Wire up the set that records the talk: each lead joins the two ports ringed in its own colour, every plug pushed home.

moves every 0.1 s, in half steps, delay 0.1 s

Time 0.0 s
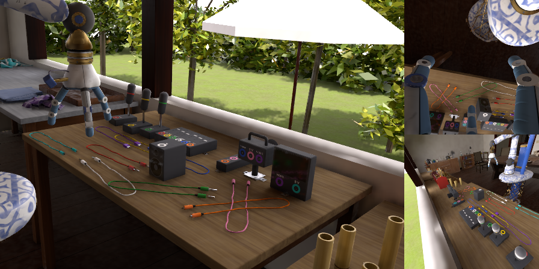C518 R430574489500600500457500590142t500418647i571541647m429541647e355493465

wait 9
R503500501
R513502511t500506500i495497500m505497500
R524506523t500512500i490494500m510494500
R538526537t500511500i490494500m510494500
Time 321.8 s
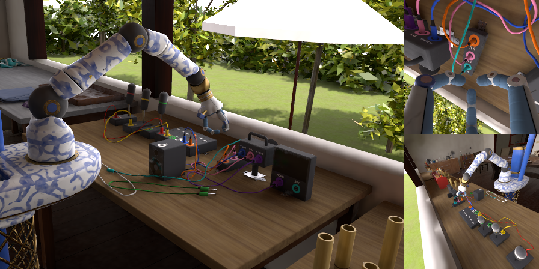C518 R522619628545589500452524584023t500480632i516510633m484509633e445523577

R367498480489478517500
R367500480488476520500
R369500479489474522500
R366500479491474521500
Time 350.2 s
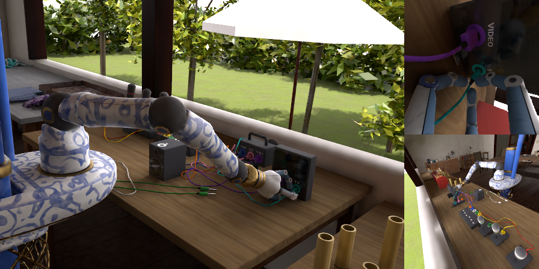C518 R584646551581543539556423469016t500484632i514508633m486508633e483567489

R482500483e488504473
R480500479e487496475
R481490481t500493501i505503500m496502500
R485472485t500492501
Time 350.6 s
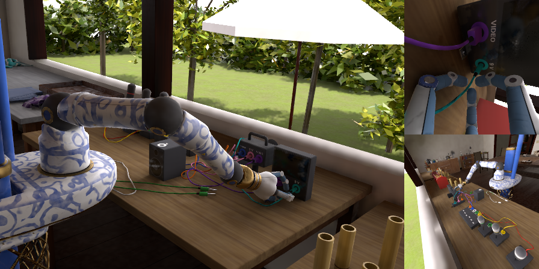C518 R580645547581543539556423469019t500482633i514508633m485509633e481565483

R485448485t500495500
R482424483t500500499m498501500
R473406480499498503500
R464390483501498506500
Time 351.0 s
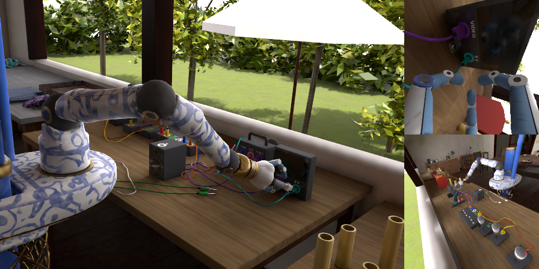C518 R575630543581544540557423469027t500478632i519511633m482510633e475550480

R447390499502498512500
R427408525500496518500
R411432545501496522500
R399460557500496525500
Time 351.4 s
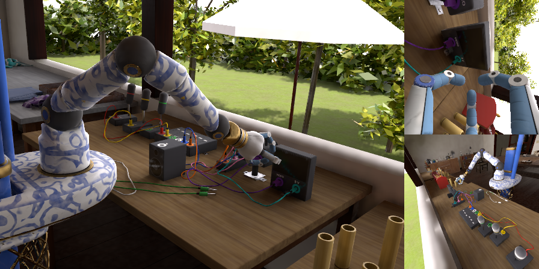C518 R559610547574553541566431470027t500478632i519511633m481511633e462525485

R394480564499496528500
R390492566501494531500
R388496567500494534500
R388496567498496535500
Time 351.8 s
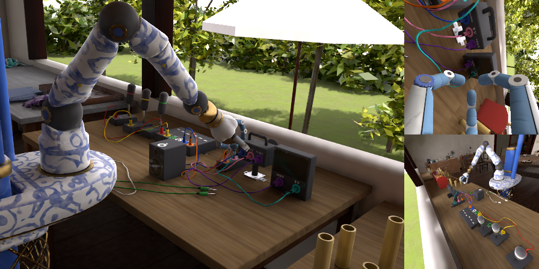C518 R534608560559568543581447473027t500478632i519511633m481511633e450509498

R389498568498496535500
R386498568498496535500
R388498567497496538500
R386498568496496539500
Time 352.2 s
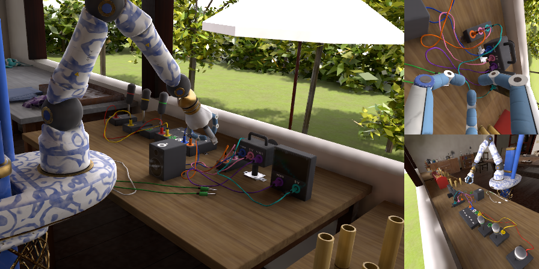C518 R509608574539582542592470475027t500478632i519511633m481511633e439499512

R390498566496498539500
R388498567494498540500
R390498566494496540500
R388498567494496540500
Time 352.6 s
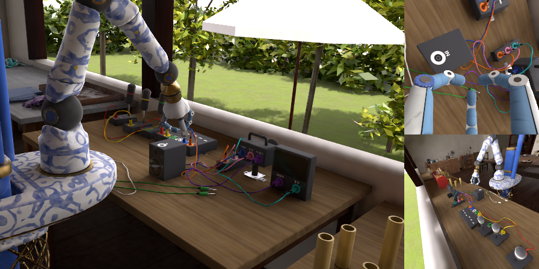C518 R483608588514591538597495477027t500478632i519511633m481511633e431496523

R388498567493498538500
R389500568492498536500
R387500569490498537500
R388500567490498537500
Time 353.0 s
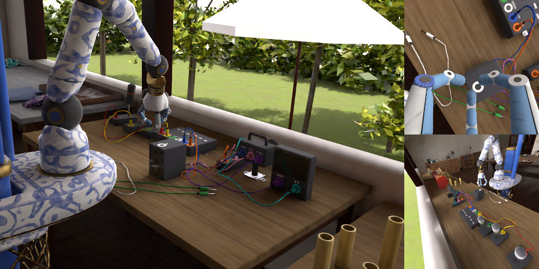C518 R458608602488594532595520477027t500478632i519511633m481511633e431496530

R390508566491498534500
R390518566492498532500e553526544
R399540561493500529500
R409568555493500529500
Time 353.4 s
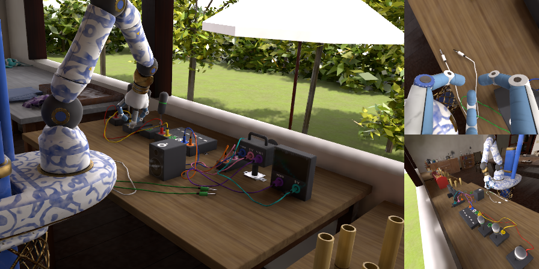C518 R434613615467591525589539475027t500478632i519511633m481511633e442502540

R428592543491498525500
R449608532493498522500
R464608522495500516500
R475594513495500512500
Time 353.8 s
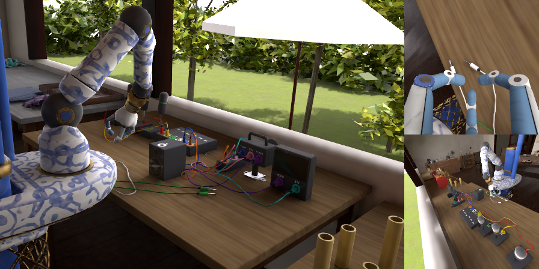C518 R421635622452586519581552473027t500478632i519511633m481511633e457519558

R484574508498500508500
R491554505
R496532500
R498514501
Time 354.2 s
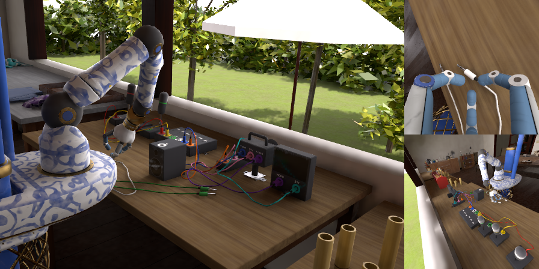C518 R418647623448584517579555473027t500478632i519511633m481511633e462530565

hold
hold
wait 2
R496506500500496500500
R489512501500492500500
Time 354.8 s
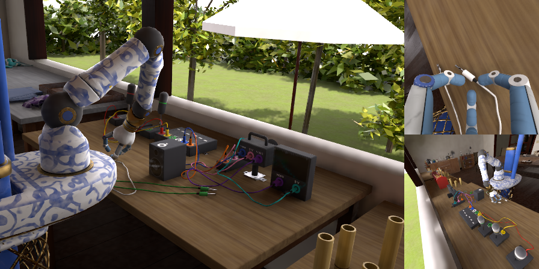C518 R418648623449584517579554473027t500478632i519511633m481511633e462530566

R488516502500490500500
R489518501500490500500
R493516499
R496514500500498500500
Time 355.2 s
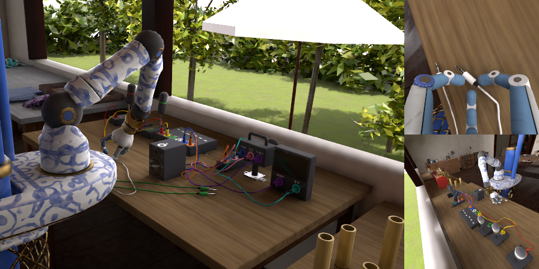C518 R416652624447584514581554479027t500478632i519511633m481511633e462534569

R498514501
R500514500
hold
R498508501
